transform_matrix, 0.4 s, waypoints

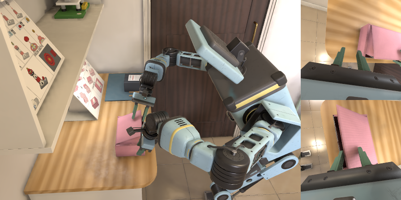R 574 -36 118, 30 50 -81, 94 -1 35, 42. L 573 188 132, 34 -22 -91, -8 -98 20, 35. Base. Camera 572 924 915, -5 -81 -58, -100 6 0
right matrix: -0.169 0.938 0.301 0.574 0.865 -0.005 0.501 -0.036 0.472 0.345 -0.811 0.118; gripper: 0.042
left matrix: 0.937 -0.082 0.341 0.573 -0.007 -0.976 -0.216 0.188 0.351 0.200 -0.915 0.132; gripper: 0.035
base: 0.000 0.000 0.000

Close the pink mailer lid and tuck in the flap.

right matrix: -0.029 0.998 0.061 0.565 0.867 -0.005 0.499 -0.036 0.498 0.067 -0.864 0.107; gripper: 0.056
left matrix: 0.937 -0.082 0.340 0.577 -0.007 -0.976 -0.216 0.190 0.350 0.200 -0.915 0.135
